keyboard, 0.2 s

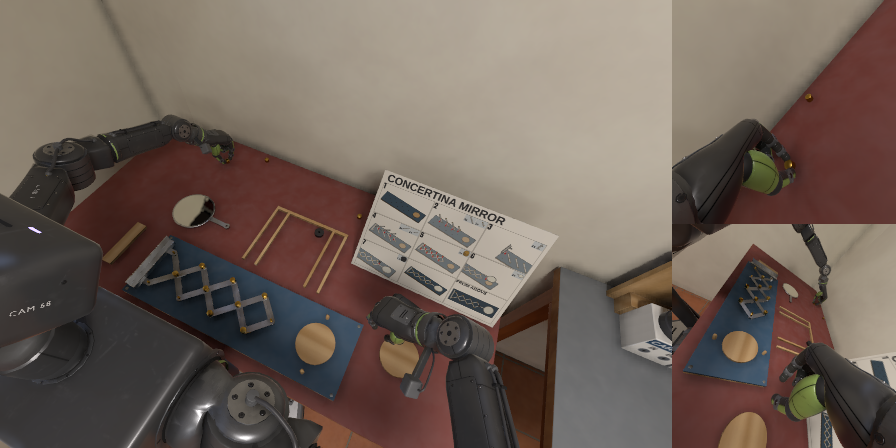R 137 678 171, 0 100 0, -72 0 69, 10, tips 15 29 125, 15 64 125, 7 43 74, -10 40 66, -21 39 59. L -339 821 796, 3 100 3, -67 4 -74, 3, tips 15 -32 124, 16 -57 125, 6 -44 68, -10 -40 60, -21 -39 54. Base. Camera 838, 5 84 54, 100 -6 0

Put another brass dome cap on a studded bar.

L> r16 s1 x3 middle 0 0 -2 ring 0 -1 -2
